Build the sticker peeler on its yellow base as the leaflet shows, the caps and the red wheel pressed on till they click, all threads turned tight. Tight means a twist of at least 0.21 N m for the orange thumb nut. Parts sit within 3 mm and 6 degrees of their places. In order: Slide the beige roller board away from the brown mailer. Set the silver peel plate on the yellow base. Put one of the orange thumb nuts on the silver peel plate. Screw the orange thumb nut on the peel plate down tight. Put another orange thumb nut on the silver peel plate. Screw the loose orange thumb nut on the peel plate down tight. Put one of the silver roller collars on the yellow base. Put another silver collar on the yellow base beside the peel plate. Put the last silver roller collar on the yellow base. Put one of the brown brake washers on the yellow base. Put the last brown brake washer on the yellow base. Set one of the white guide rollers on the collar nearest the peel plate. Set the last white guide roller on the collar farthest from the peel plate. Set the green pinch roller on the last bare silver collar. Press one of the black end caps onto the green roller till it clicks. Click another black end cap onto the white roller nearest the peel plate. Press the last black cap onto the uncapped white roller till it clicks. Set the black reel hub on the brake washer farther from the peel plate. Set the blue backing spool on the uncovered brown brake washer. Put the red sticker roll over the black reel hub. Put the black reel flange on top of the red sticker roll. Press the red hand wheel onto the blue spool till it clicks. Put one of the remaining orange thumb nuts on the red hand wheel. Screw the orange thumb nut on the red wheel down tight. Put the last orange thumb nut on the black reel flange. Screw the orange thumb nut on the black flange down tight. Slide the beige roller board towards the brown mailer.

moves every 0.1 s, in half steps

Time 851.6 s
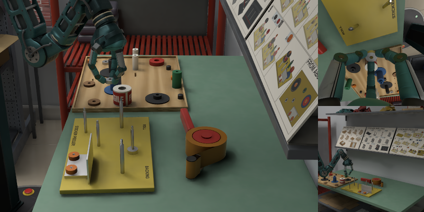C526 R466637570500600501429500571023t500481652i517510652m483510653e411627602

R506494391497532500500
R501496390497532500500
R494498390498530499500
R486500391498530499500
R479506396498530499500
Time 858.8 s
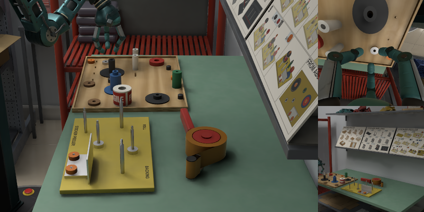C526 R453655684501600499405501532040t500472652i525514653m476514652e404625640

R478540518
R493520505
R500506500502500501500
hold
hold
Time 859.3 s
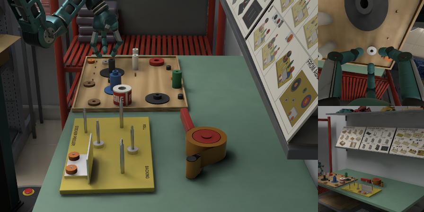C526 R451659686500600500405500531040t500472652i525514653m476514652e402626639

R499518502
R497534500
R497540500
R499534502
R500520500
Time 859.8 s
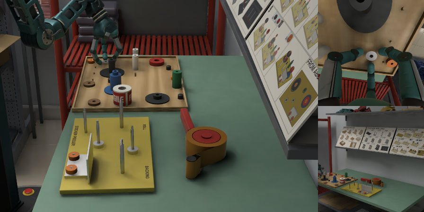C526 R451666686500600500405500531040t500472652i525514653m476514652e401626637

hold
R500500500
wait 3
Rt500505500i495497500m504498500
hold
Rt500505500
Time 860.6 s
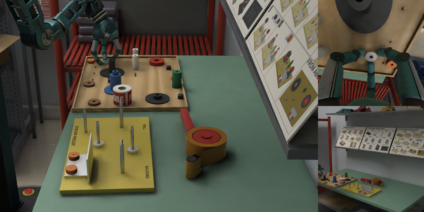C526 R451667686500600500405500531033t500475652i521512653m478513652e401627637

Rt500505500i495497500m504498500
Rt500505500i495497500m504498500
Rt500505500i495497500m504498500
Rt500501500i499500500m501499500
Rt500503498i495497497m504498498
Rt500507497i491495495m508495496
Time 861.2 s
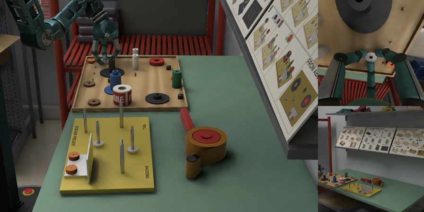C526 R451667686500600500405500531025t500480653i517510653m481511653e401627637

Rt500507497
R503486497
R505460494
R519440479500504500500
R540436457500510500500
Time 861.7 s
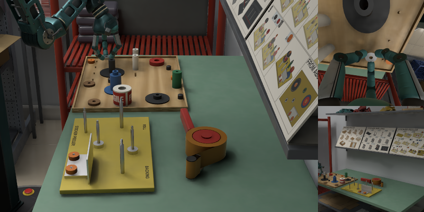C526 R452662685500600500405500531023t500481652i516509652m482510652e402626638

R557442436500514500500
R563452422500516500500
R562462414499516502500
R559470408500516500500
R554476405498518499500
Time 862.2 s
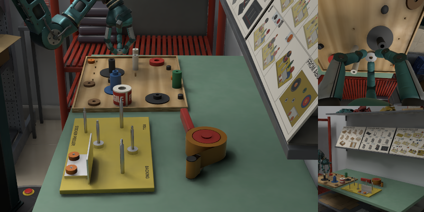C526 R468648664500600501410499544023t500481652i516509652m482510652e410625634

R548480400498518499500
R542480397498518499500
R537484394500518500500
R530486393498518499500
R524488391497518500500
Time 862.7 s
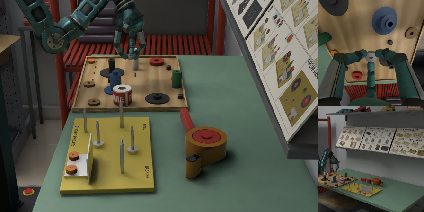C526 R478644638500600501418499558023t500481652i516509652m482510652e415625625

R515488389497518500500
R510490389500518500500
R502492389500518500500
R497492387498520499500
R488494387498520499500
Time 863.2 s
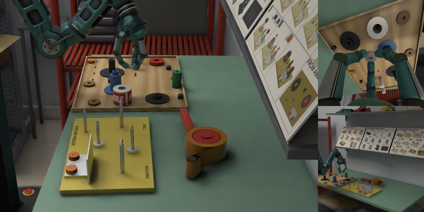C526 R480641609500600501429499570023t500481652i516509652m482510652e417626615

R483494388497518500500
R476496390497518500500
R469496392498518499500
R463498396500518500500
R457498398499520502500
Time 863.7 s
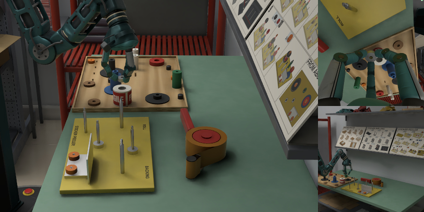C526 R473640581500600501442500581023t500481652i516509652m482510652e414626606

R448500399499520502500
R443502402497518500500
R438504408498518499500
R434506413500518500500
R437508426499516502500
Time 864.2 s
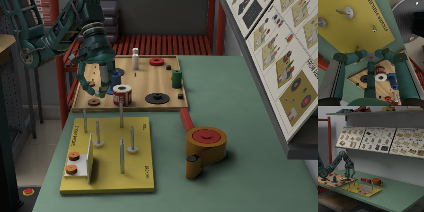C526 R460641558501600501455500589023t500481652i516509652m482510652e408627598

R449512446499514502500
R467510468
R484506487
hold
hold
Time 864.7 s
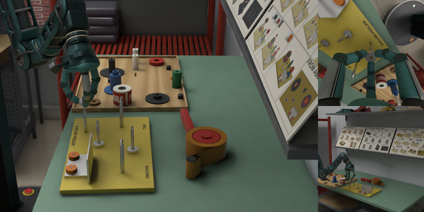C526 R450643548500600501462499592023t500481652i516509652m482510652e404628596

hold
R501510498
R500520497
R498534499500502500500
R500544500
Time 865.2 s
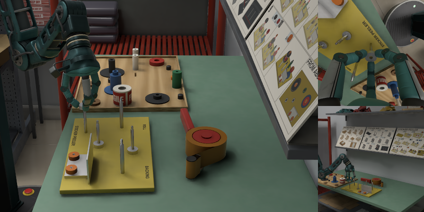C526 R450647548500600500462499592023t500481652i516509652m482510652e403629598

R500556500
R500560500
R500558500
R500552500
R500542500i493496497m508495496
